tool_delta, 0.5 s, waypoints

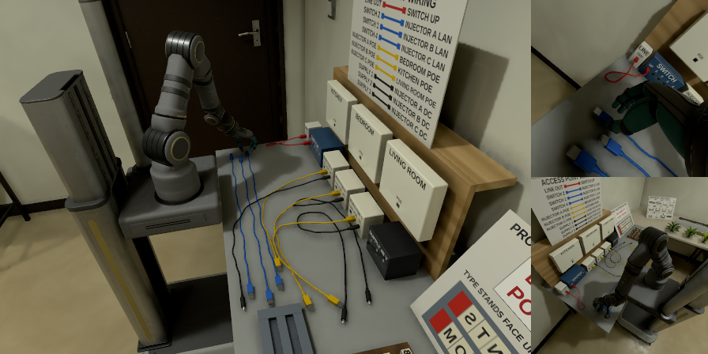R -123 669 1156, -3 99 14, 98 0 19, 22, tips 13 22 105, 20 57 105, 5 57 105. Base. Camera 1455, -4 58 82, 100 7 0

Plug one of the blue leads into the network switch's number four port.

R497500520499500499500i500500500m500501500 B500500500
